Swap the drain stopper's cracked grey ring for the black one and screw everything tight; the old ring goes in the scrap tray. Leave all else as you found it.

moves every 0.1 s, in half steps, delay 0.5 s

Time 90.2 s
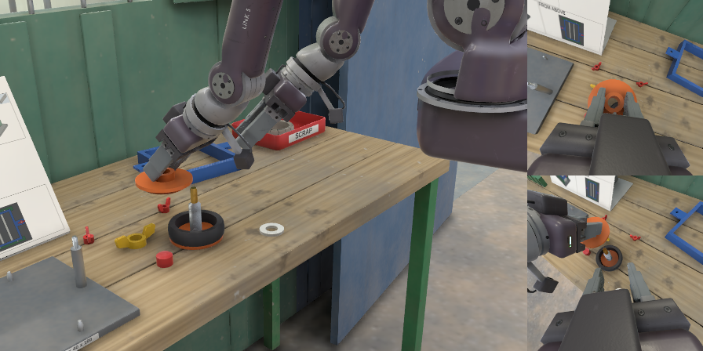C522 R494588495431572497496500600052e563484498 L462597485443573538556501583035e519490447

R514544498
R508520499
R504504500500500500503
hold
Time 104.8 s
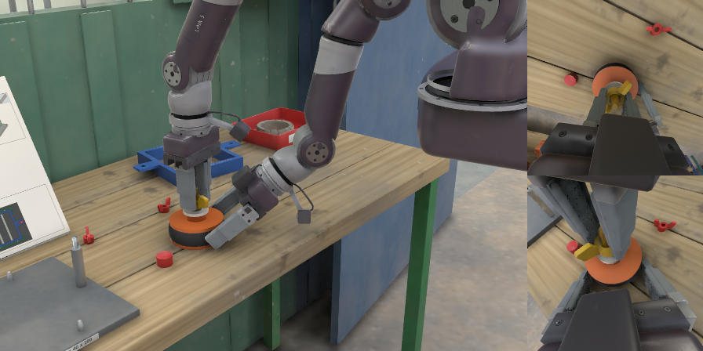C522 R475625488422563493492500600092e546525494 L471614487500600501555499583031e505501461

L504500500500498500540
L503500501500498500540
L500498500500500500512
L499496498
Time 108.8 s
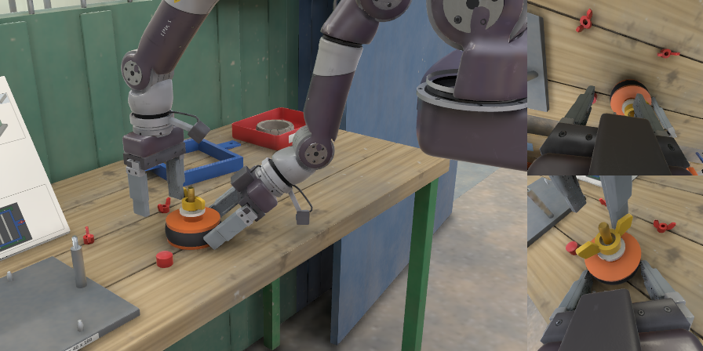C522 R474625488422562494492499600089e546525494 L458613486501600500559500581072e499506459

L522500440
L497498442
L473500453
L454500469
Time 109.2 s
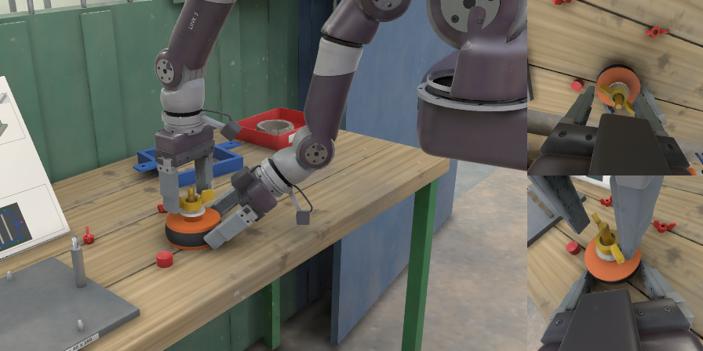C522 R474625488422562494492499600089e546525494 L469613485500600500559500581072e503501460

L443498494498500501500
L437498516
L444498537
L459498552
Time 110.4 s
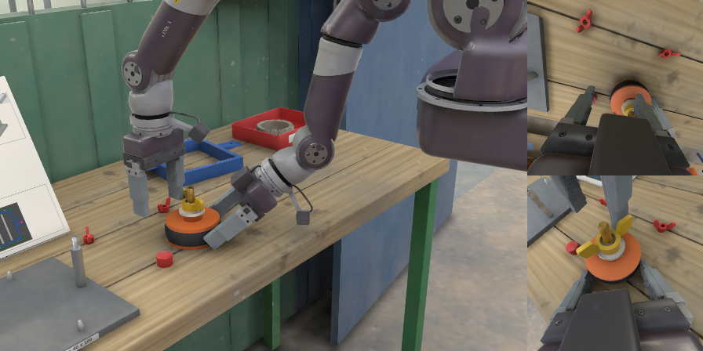C522 R474625488422562494492499600088e546525494 L458613486500600500559500581072e499506459

L521498441
L497500442
L474500455
L455498471
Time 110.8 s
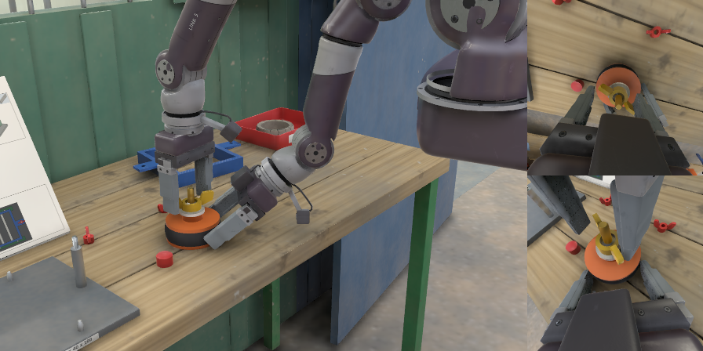C522 R474625488422563494492499600088e546525494 L471613484500600500559500581072e504499459

L441498495
L437500516
L446498536
L458498550
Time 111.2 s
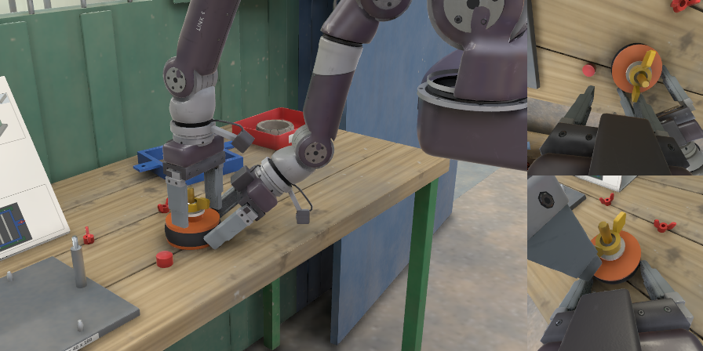C522 R474625488422563494492499600088e546525494 L471613472500600500559500581072e503496453

L481498558
L505498559
L531498548
L549500529
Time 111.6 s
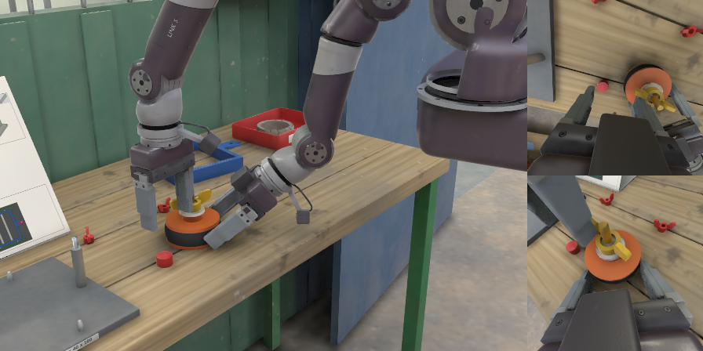C522 R474625488422563494492499600088e546525494 L458613475501600500559499581072e498503453

L561500506
L563500489502498499500
L544500490502484499500
L520500500499468498494
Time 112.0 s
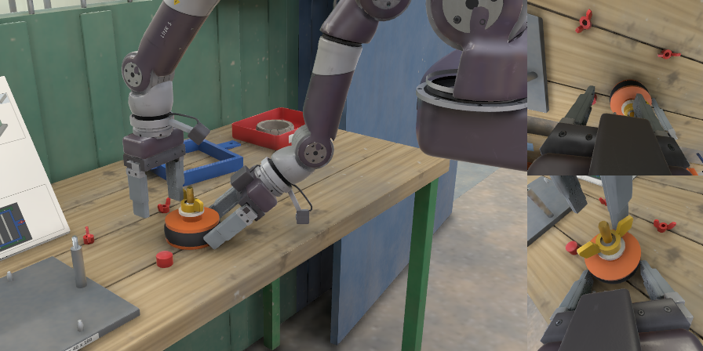C522 R474625488422563494492499600088e546525494 L458613486500600500559500581072e499506459

L507502506499462498500
L505502507500462500490
L504500505500464500500
L503500503500466500500
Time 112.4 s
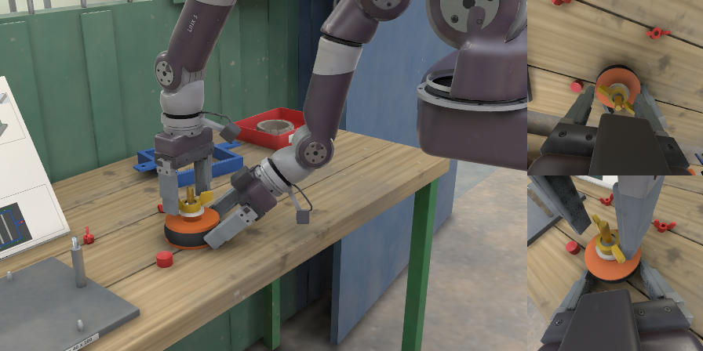C522 R474625488422563494492499600087e546525494 L469614486500600501554500584072e504501460

L503500501502478499500
L502498499
hold
hold
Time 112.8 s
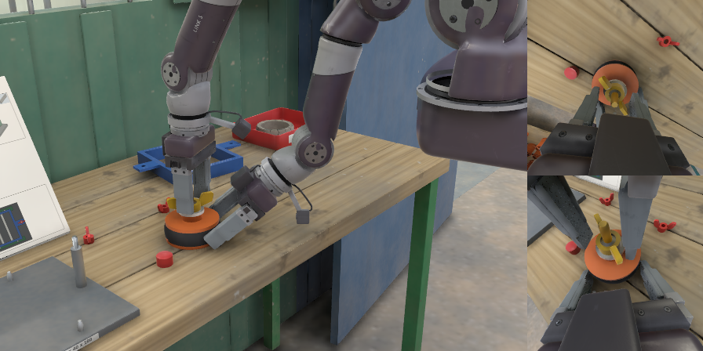C522 R474625488422563494492499600087e546525494 L470614487500600500528500596056e504501462

L497498499500500500495
L495498498500500500490
L493500499
L494500501
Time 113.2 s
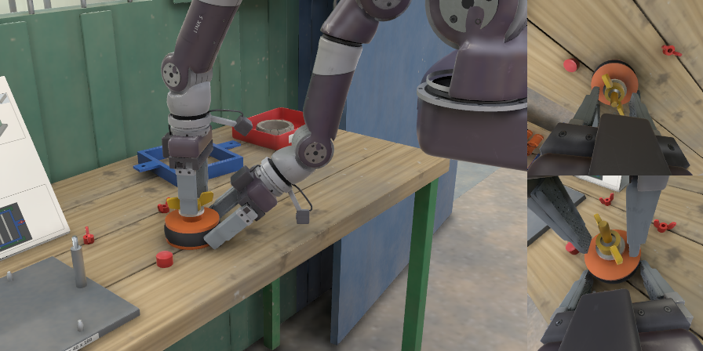C522 R474625488422563494492499600087e546525494 L470614487501600501518499598056e504501461

hold
hold
L502498499499500503460
L502498499499500503460
L502498499500500500490
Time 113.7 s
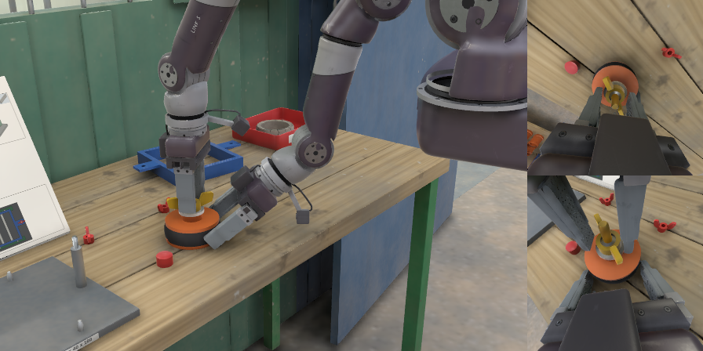C522 R474625488422563494492499600087e546525494 L469615487501600501518499598046e503502461

L502498499500500500490
L502498499500506500490
L502500499500536500500
L502500499500568500500
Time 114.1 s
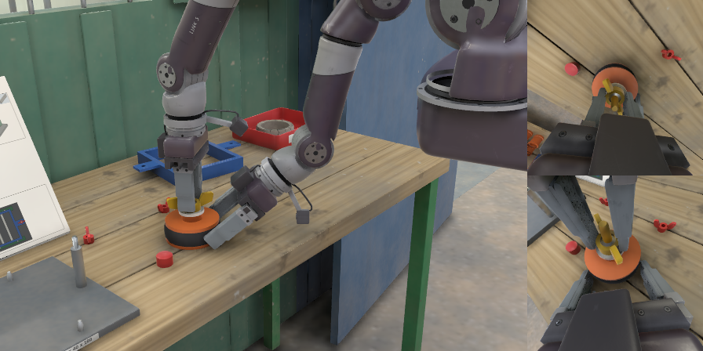C522 R474625488422563494492499600087e546525494 L468615487500600500518500598032e504502461

L502502499500582500500
L502504499498584501500
L502504499498584501500
L502506499498580501500
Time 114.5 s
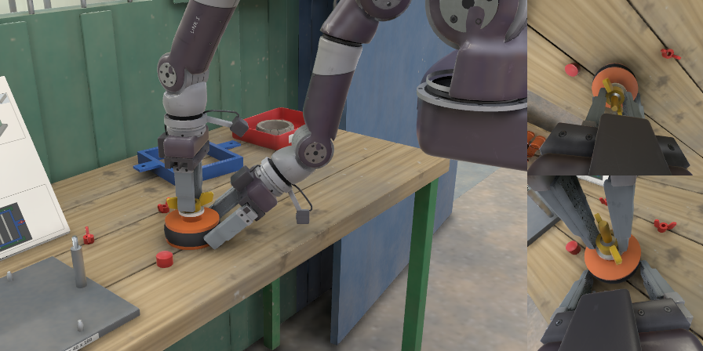C522 R474625488422563494492499600087e546525494 L468615487500600500530500595032e504502461

L502506499498550501500
L502506499500520500500
hold
hold
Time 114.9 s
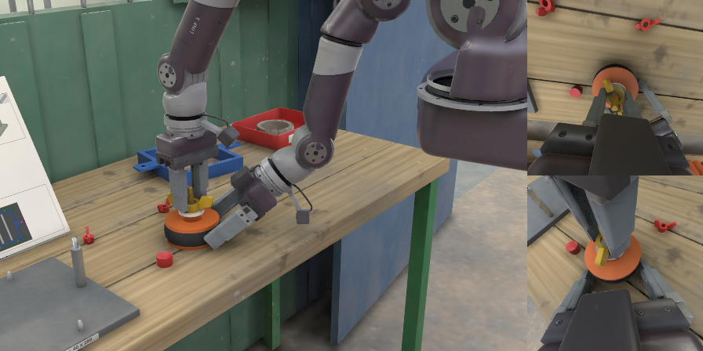C522 R474625488422563494492499600087e546525494 L468615487500600501581499559032e503502461

L502506499498544501500
L502506499498582501500
L504506498500560500500
L504506498500524500500
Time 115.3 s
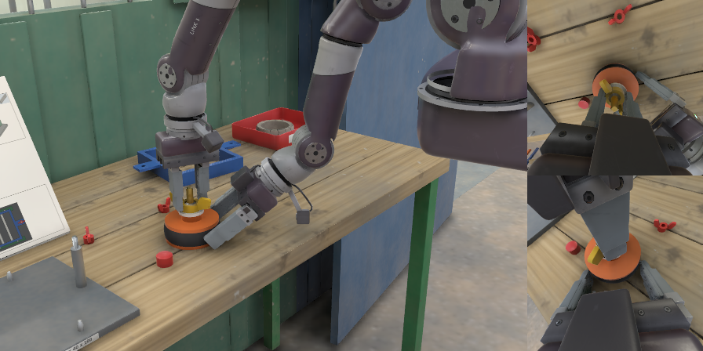C522 R474625488422563494492499600087e546525494 L468615487500600501592500540033e503503461

L507506497
R498502496
L507506497497508499500
L507506497497540499500
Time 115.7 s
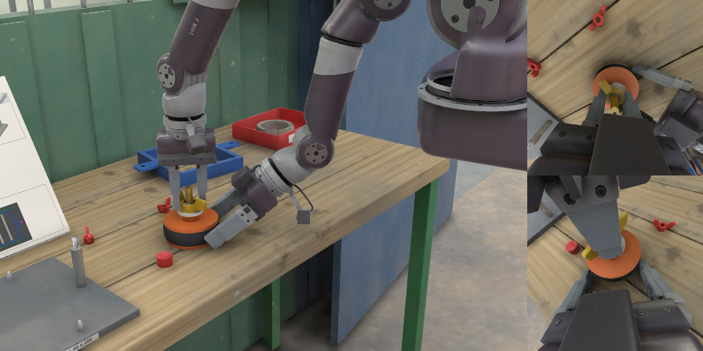C522 R475625489422563495492499600083e546525494 L468615488500600501600500504033e503503461

L507508497498568501500
L511508495497552499500
R502498499500500500500 L502498499500494500500
hold
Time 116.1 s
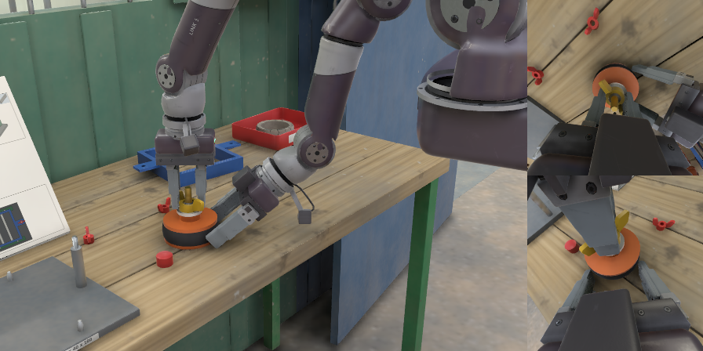C522 R475626489423563494492499600080e546525494 L468615488500600501600500500033e503503461

hold
hold
hold
R503496501500500500516 L503498501501500502514
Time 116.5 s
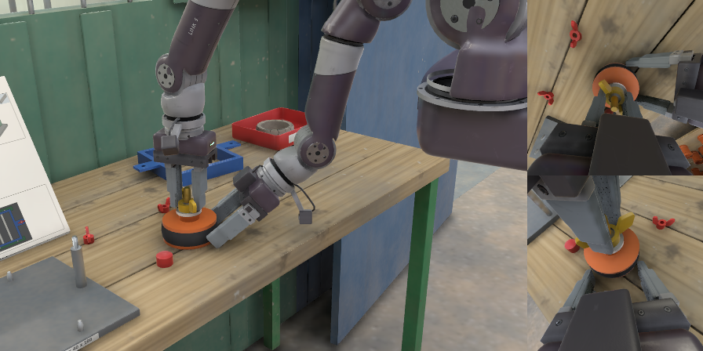C522 R475626489423563495493500600078e546525494 L467615488499600500597501475033e503503461

R503494501
R502492499501498502500
R502492499499496503500
hold
hold
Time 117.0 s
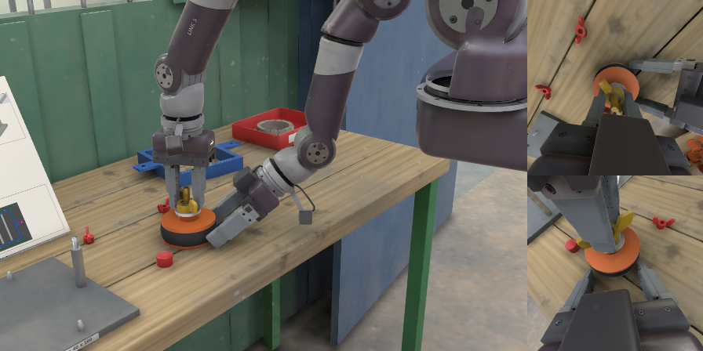C522 R475626488423563495493500600083e546525494 L467615488499600501598501478033e503503461

L502498499
hold
R502498499
hold
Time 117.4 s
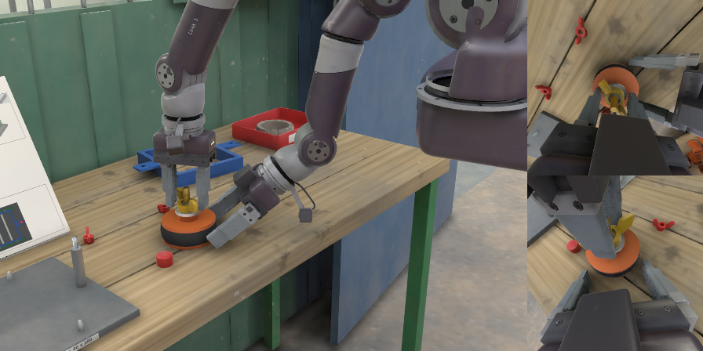C522 R475624488422563493491500600094e546524494 L467615488499600501598501478047e503503461

hold
R498498501
R496498502
R494500501
R489500500
R487500501
R489500500
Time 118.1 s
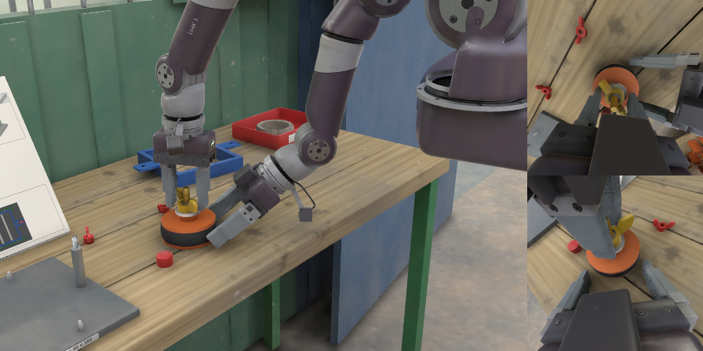C522 R475624488422563493491500600094e546524495 L467615488499600501598501478047e503503461

R492498501
R496498502
hold
R500498500
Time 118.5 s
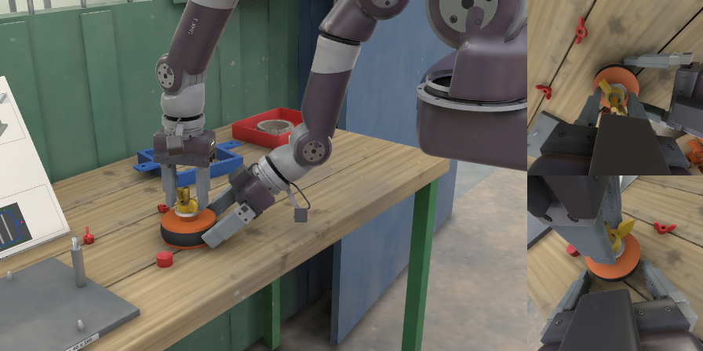C522 R472625489422563493491500600094e545525495 L467615488499600501598501478047e503503461

R500498500500502500485
hold
hold
hold
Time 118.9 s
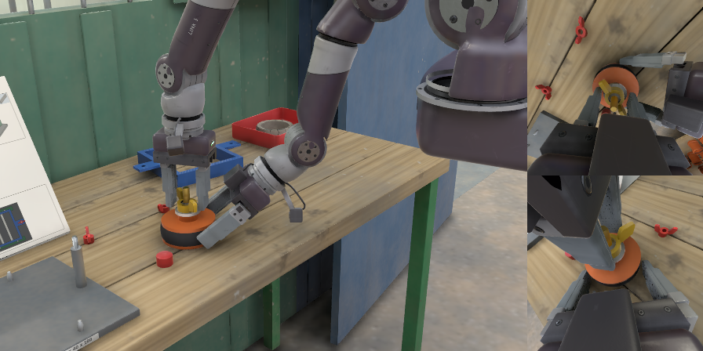C522 R471625489422563493491500600094e545526495 L467615488499600501598501478047e503503461

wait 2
R500502500 L501498502
R500506500 L501496502500500500460
L500498500500500500460
L502500499499500498466
hold
L502500499500502500500
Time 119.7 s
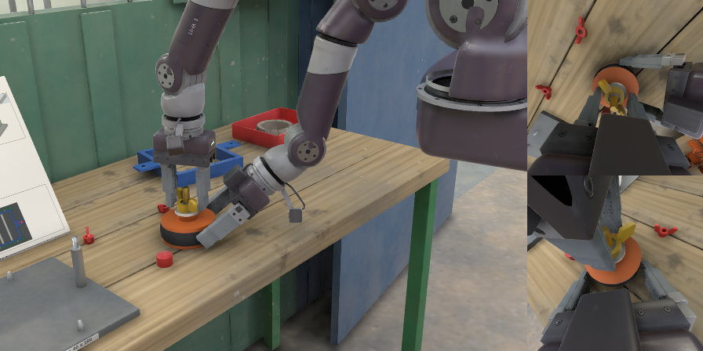C522 R471625489422563493492500600092e545526495 L467615488499600501598501478047e503503461

L502500499500514500500
L502502499498528501500
L504504498498536501500
L506504498498538501500
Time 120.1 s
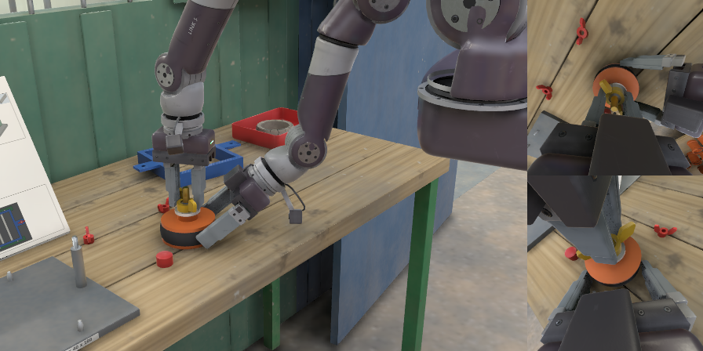C522 R471625489422562494492500600092e545526495 L467615488499600501598501478033e503503461

L507506495498540501500
L507508495498540501500
L507508495498528501500
L507508495
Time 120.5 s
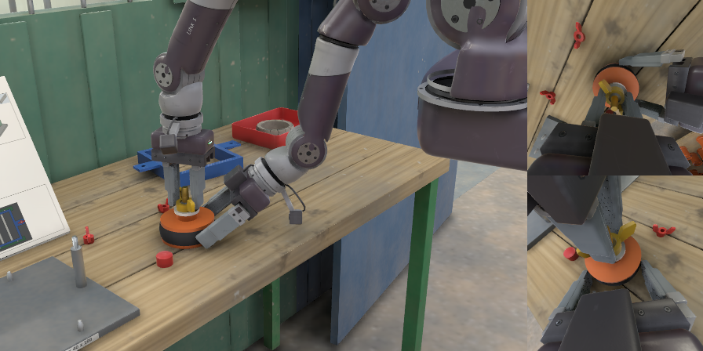C522 R471625489422562496494499600090e545526494 L466615489499600501594501465034e503503461

hold
hold
L507506495
L508504494498510501514
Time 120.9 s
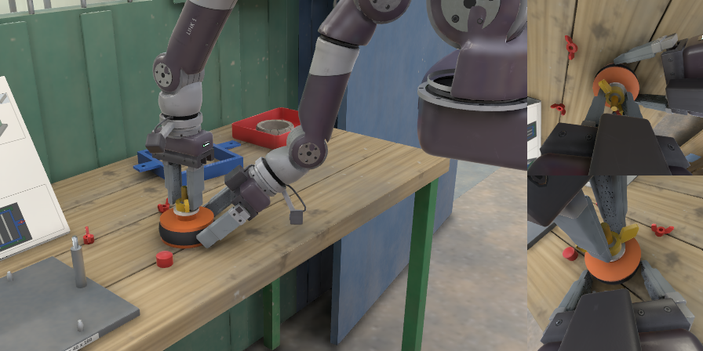C522 R471625489422562496495499600089e545526494 L466615489499600502585502447034e503504461

hold
L503500497
R498506496499496498500
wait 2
R498502496 L504486500
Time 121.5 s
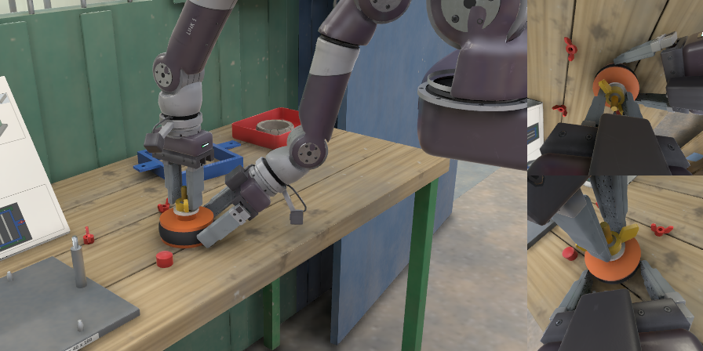C522 R471625489422562495494500600088e545526494 L467615488499600501584501445048e503503461

R498498496 L504470498
L502454490500498500500
L497444477500494500497
R499498498 L491454454500488500500
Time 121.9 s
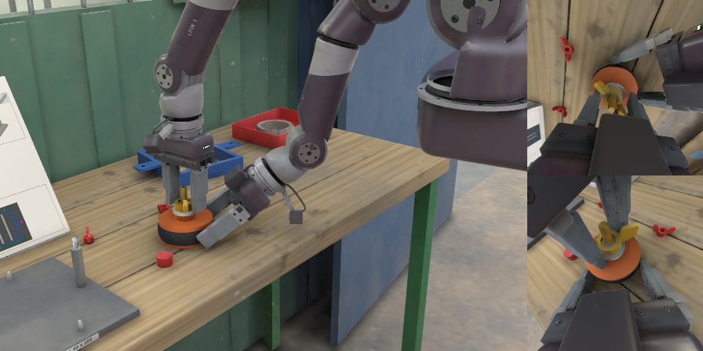C522 R471625489422562494493500600088e545526494 L466615488499600501583502444048e503503461

R502498499500500500509 L483474434499482498500
L480502428499480498500
L481526430499480498500
L484546446498482501500
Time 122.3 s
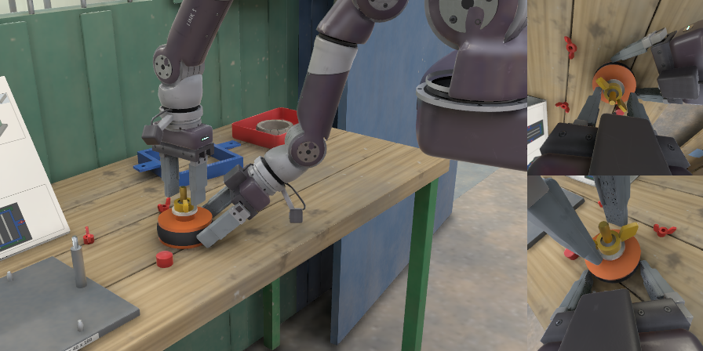C522 R471625489423563494492500600086e545526495 L466608486499600501583502445046e504496459

R503498501 L489556463498486501497
L495548478
L499532487500496500500
L502514495
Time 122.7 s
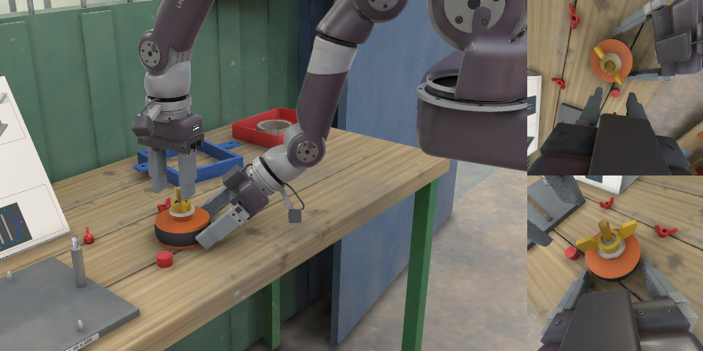C522 R471625489422563494492500600094e545526495 L463605474499600501589501454045e502493452

L502502499
hold
hold
R500498500 L501502502499496503500
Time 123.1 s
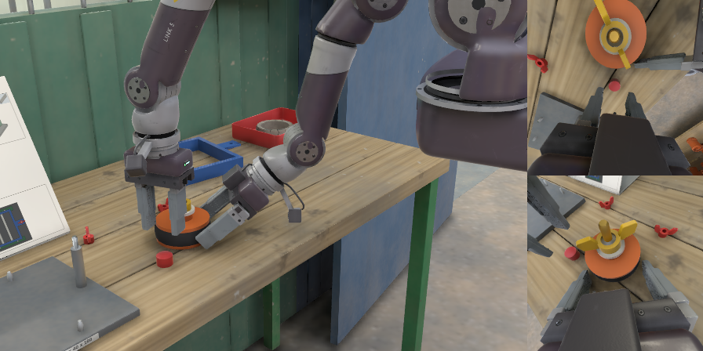C522 R471625489423563494492500600094e545526495 L460616465500600500593500464042e497501448

R496498502 L501506502499490503500
R494498501 L503514501500482500500
R494498501 L503522501500476500500
R494498501 L501528502500476500500
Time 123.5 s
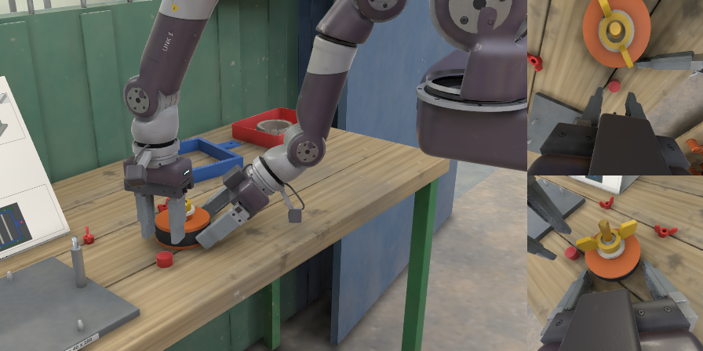C522 R471625489423563494492500600094e545526495 L460618464500600500594500465042e496502448

L502528504500480500500
R500498500 L503526501501486502500
L503522501501494502500
L503518501500498500500
